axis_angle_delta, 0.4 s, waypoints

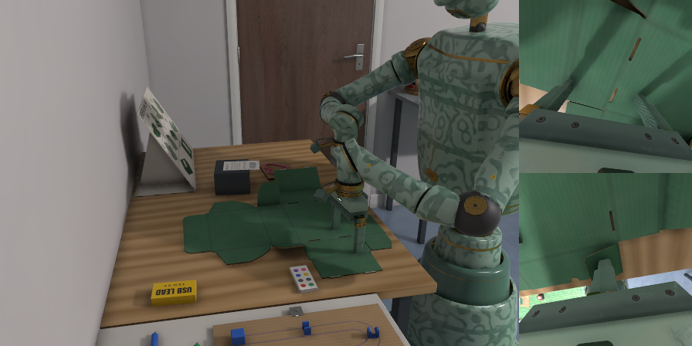R 379 -85 43, -1 -1 -100, -1 -100 1, 0. L 450 122 15, 1 0 -100, 10 -100 0, 110. Base. Camera 844 1050 595, -17 -91 -38, -98 20 -3

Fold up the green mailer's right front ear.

right position: 0.1 -0.1 -0.6; rotation: 0.70 -0.63 0.34 1.0
left position: 0.0 -0.1 0.2; rotation: -0.01 0.23 -0.97 0.5
base: 0.0 0.0 0.0
